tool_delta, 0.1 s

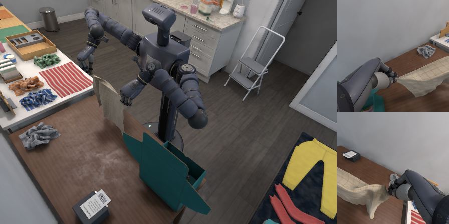R -367 684 941, 14 96 -24, -68 -9 -73, 0, tips 16 44 125, 21 52 126, 5 45 125, -13 47 122, -28 49 110. L -141 684 735, -25 96 12, 68 8 73, 0, tips 15 -47 124, 25 -50 126, 3 -48 125, -13 -47 121, -27 -49 109. Base. Camera 1057, 8 71 70, 99 -11 0

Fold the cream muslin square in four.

R496500500500499499500t502526489i499482493m500495497r500500500l500501500 L496500499500500500500t503480491i494513494m502506497r500500500l500500500
